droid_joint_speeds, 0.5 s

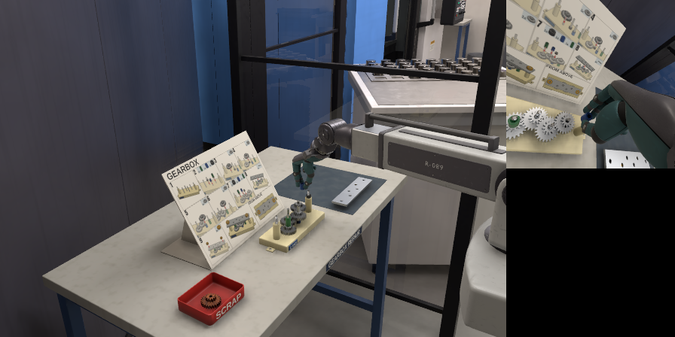R joints 19 87 79 -1 -49 1, 688 -202 138, 0 0 -100, 94 -34 0, 10, tips 15 35 121, 24 61 123, 7 59 123, -8 30 71, -17 31 63. Torso joints 711. Base. Camera 22 999 778, 53 -75 -39, -82 -57 -3

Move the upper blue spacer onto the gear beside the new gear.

[-0.27, -0.07, -0.024, -0.22, 0.05, 0.36, 1.00, 0.002, 0.003, 0.000, -0.002, -0.001, 0.000, -0.001, -0.004, 0.000, 0.000, 0.000, -0.004, 0.001, 0.000, -0.003, 0.000, 0.000, 0.000, 0.000]
